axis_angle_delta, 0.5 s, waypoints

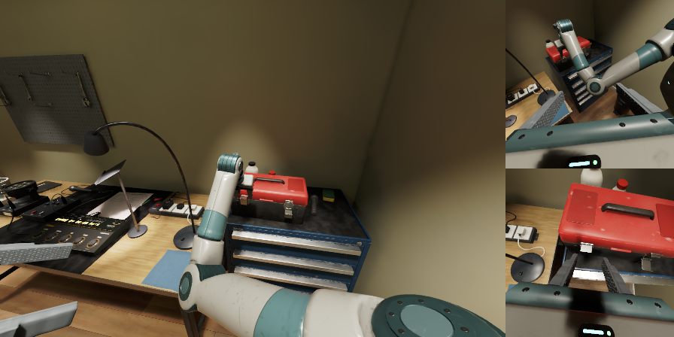R 694 -404 1078, 39 -43 -82, -74 -68 1, 60. L 427 81 1257, 14 -83 -54, -98 -19 3, 128. Camera 132 -52 1505, 74 -54 -40, -58 -81 0

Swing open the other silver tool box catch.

right position: 0.9 0.7 0.4; rotation: 0.34 -0.83 0.45 0.8
left position: 0.0 0.0 0.0; rotation: 0.50 -0.83 -0.23 0.1
